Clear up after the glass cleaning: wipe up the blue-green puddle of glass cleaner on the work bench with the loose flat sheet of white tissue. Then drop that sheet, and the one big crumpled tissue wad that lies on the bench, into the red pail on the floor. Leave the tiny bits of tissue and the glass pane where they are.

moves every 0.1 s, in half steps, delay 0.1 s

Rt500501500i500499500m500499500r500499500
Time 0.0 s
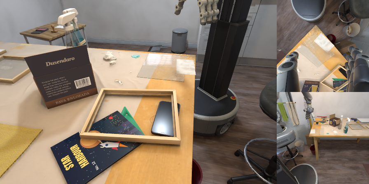C536 R554545445500600500550500413152t500408676i530590678m500590678r470590678e594417514

R500502500t500509500i500491500m500491500r500491500
R500506500500502500500t500512500i500488500m500488500r500488500
R499510498500506500500t500511499i500489499m500489499r500489499
R498514499500508500500t500508499i500490499m500490499r500490499
R498516499500510500500t500507500i500489500m500489500r500489500
R499518496500512500500t500506500i500488500m500488500r500488500
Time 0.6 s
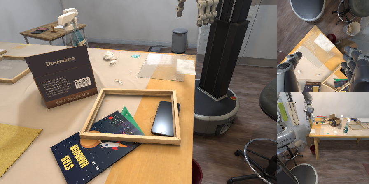C536 R554548445500600500546500411131t500421676i530575678m500575678r470575678e593418513

R499520496500512500500t500507500i500488500m500488500r500488500
R497522497500514500500t500507500i500488500m500488500r500488500
R497526497498514501500t500508499i500488500m500488500r500488500
R497528497498514501500t500509499i500488500m500488500r500488500
R497532497500514500500t500510499i500488500m500488500r500488500
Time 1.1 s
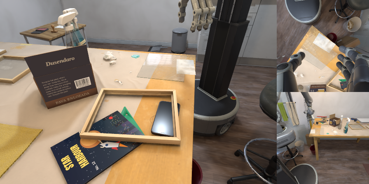C536 R553554444500600500535500406104t500430676i530557678m500557678r470557678e592421510

R497534495500514500500t500510500i500488500m500488500r500488500
R497536497500512500500t500511500i500495500m500495500r500495500
R497538497500512500500t500511500i500495500m500495500r500495500
R497540497500514500500t500511500i500496500m500496500r500496500
R497542495498514501500t500512500
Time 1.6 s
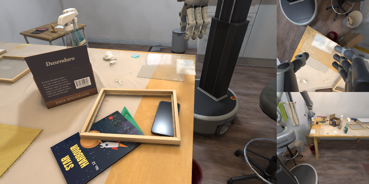C536 R552563443500600500522500402077t500444676i530544678m500544678r470544678e590427504

R497542495498514501500t500503500
R497540497500514500500t500513499i500492499m500492499r500492499
R499538498500514500500t500501500i500499500m500499500r500499500
R499538498500514500500t500511498i500495499m500495499r500495499
R498536499499514502500t500500501i500503500m500503500r500503500
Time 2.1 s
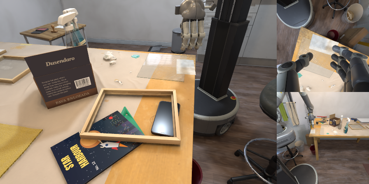C536 R552575442501600501508500400057t500457675i530537678m500537678r470537678e588434498

R499534498499512502500
R499530498498512501500t500497501
R500528500500514500500t500499500
R498526501500514500500
R500524500500514500500
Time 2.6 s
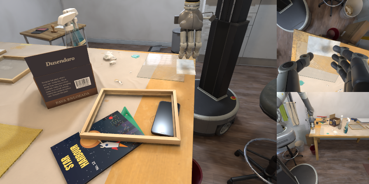C536 R551584441500600500495500400059t500457676i530540678m500540678r470540678e587439494

R500520500500514500500
R500518500500512500500
R500514500498510501500
R500512500498506501500
R500510500500504500500
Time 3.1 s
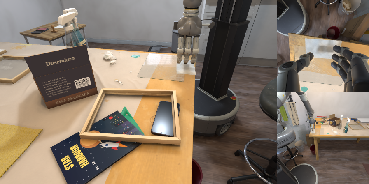C536 R551590441500600500482500402059t500458676i530540678m500540678r470540678e587443491

R500508500
hold
hold
hold
R500502500
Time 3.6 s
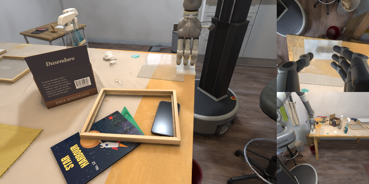C536 R551592441500600500481500402059t500458676i530540678m500540678r470540678e586444490

R498506501
R498510501
R498510501
R500508500
R500508500
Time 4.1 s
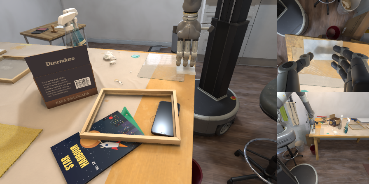C536 R551594441500600500481500402059t500458676i530540678m500540678r470540678e586446490

R498510501
R498510501
R499510502
R501508502
R500508500
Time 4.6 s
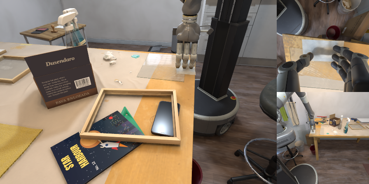C536 R551596441500600500481500402059t500458676i530540678m500540678r470540678e585448489

R500508500
R500510500
R500510500
R500508500
R500500500m500501501r500501501
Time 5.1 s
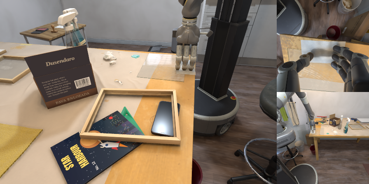C536 R551598441500600500481500402059t500457676i530540678m500540677r470540677e584449488

hold
hold
hold
hold
hold
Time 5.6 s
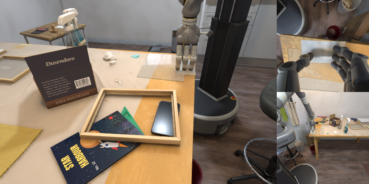C536 R551598441500600500481500402060t500457676i530540678m500540678r470540678e585449488

R501504502
R501506502t500504500i500496501m500496500r500496500
Rt500505500m500495500r500495500
R501506502i500495500m500495500r500495500
Rt500505500i500495500m500495500r500495500
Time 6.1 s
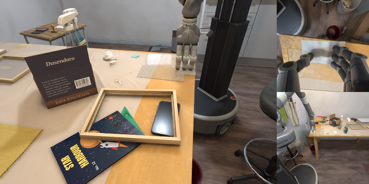C536 R551598441500600499481499402056t500459676i530538678m500538678r470538678e584449489

Rt500505500i500494500m500495500r500495500
Rt500505500i500495500m500495500r500495500
Rt500505500i500495500m500495500r500495500
Rt500505500i500495500m500495500r500495500
Rt500505500i500495500m500495500r500495500
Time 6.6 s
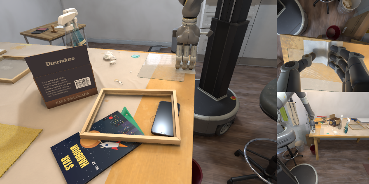C536 R551598441500600500481500402043t500465676i530530678m500531678r470531678e585449488

Rt500505500i500495500m500495500r500495500
R500506500t500505500i500495500m500495500r500495500
Rt500504500i500495500m500496500r500496500
Rt500504500i500495500m500496500r500496500
Rt500504500i500495500m500496500r500496500
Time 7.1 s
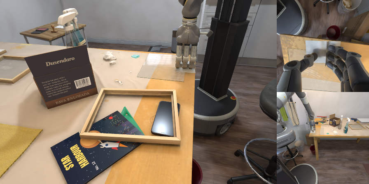C536 R551598441500600500481500402029t500472675i530523678m500524678r470524678e585449488

Rt500504501i500495500m500496501r500496501
Rt500504501i500495500m500496501r500496501
Rt500504501i500495500m500496501r500496501
Rt500505500i500495500m500495500r500495500
Rt500505500i500495500m500494500r500494500
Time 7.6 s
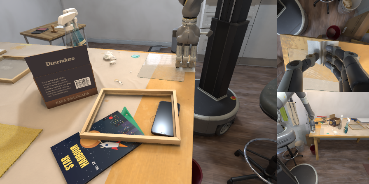C536 R551598441500600500481500402018t500477676i530516678m500518678r470518678e585449488

Rt500505500i500494500m500494500r500494500
Rt500505500i500494500m500495500r500495500
Rt500504500i500494500m500495500r500495500
Rt500504500i500494500m500495500r500495500
Rt500504500i500495499m500495500r500495500
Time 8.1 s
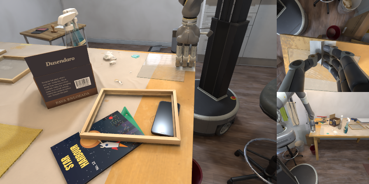C536 R551598441500600500481500402002t500484675i530508678m500510678r470510678e585449488

Rm500495500r500495500
Rt500501500m500499500r500499500
Rt500504498i500498499m500497498r500499499
Rt500507497i500496499m500495498r500498499
Rt500508497i500496499m500494498r500497499
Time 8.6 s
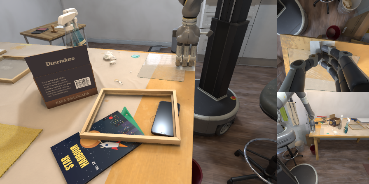C536 R551598441500600500481500402000t500485676i530503678m500508679r470505678e585449488

hold
hold
hold
hold
hold
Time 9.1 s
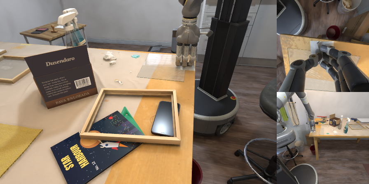C536 R551598441500600500481500402000t500486676i530499677m500509678r470502677e584449488

hold
hold
hold
hold
R501504502
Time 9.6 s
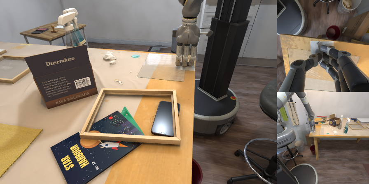C536 R551598441500600500481500402000t500486676i530499677m500509678r470502677e584449488

R501490502
R501476502
R500478500t500507497
hold
hold
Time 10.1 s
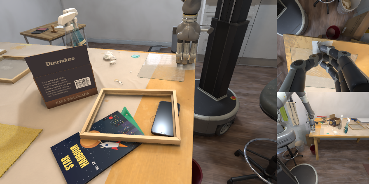C536 R551595441500600500481500402000t500487675i530499677m500510679r470502677e585447490

hold
hold
hold
hold
hold
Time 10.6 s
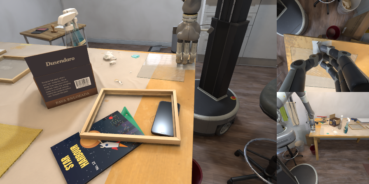C536 R551595441500600500481500402000t500487675i530499677m500510679r470502677e585447490

hold
hold
hold
hold
hold
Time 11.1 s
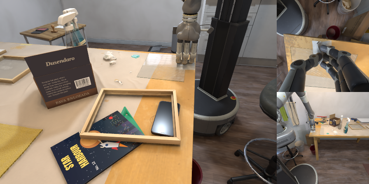C536 R551595441500600500481500402000t500487675i530499677m500510679r470502677e585447490

hold
R497500503
R486500508
R470498519
R450498530
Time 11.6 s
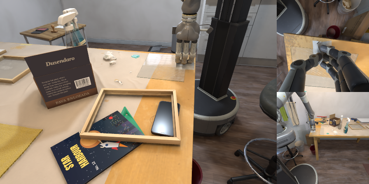C536 R550595442500600500481500402000t500487675i530499677m500510679r470502677e584447490

R436500538
R427500545
R425500545
R425500545
R427500545
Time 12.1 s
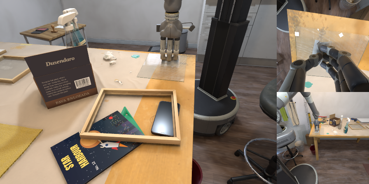C536 R532595452500600500481500402000t500487675i530499677m500510679r470502677e573448497

R427500543
R430500542
R443500536
R457500526
R476498513
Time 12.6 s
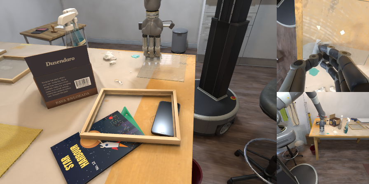C536 R513595464500600500481500402000t500487675i530499677m500510679r470502677e562451505

hold
R500500500
hold
hold
hold
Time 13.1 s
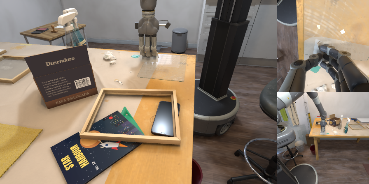C536 R510595465500600500481500402000t500487675i530499677m500510679r470502677e561452506

hold
hold
hold
hold
hold
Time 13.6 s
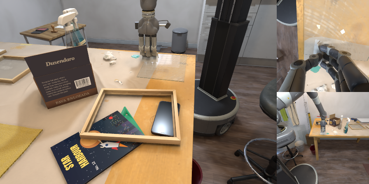C536 R510595465500600500481500402000t500487675i530499677m500510679r470502677e561452506

hold
hold
hold
R493504504
R485508506
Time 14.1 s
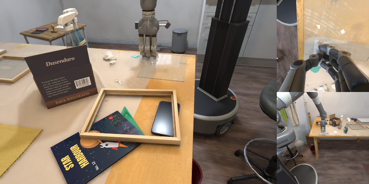C536 R510595465500600500481500402000t500487675i530499677m500510679r470502677e561452506

R483508507
R483508507
R481508507
R481506505
R481506505
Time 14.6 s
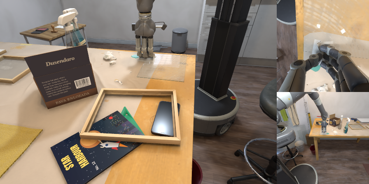C536 R505597467500600500481500402000t500487675i530499677m500510679r470502677e558455507

R481504507
R481502507
R481502505
R480502503
R481502505
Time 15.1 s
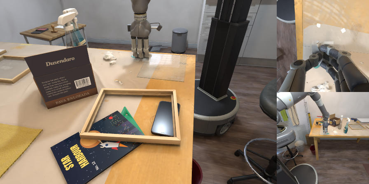C536 R500598468500600500481500402000t500487675i530499677m500510679r470502677e556458508

R481500505
R478498504
R481500505
R481500505
R481500505
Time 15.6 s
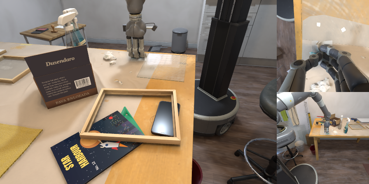C536 R494598469500600500481500402000t500487675i530499677m500510679r470502677e553461509

R478500504
R479500506
R480500510
R483500515
R486500516
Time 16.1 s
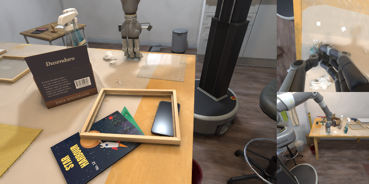C536 R488598471500600500481500402000t500487675i530499677m500510679r470502677e551464511

R488500518
R491500519
R496498522
R500498523
R504500522
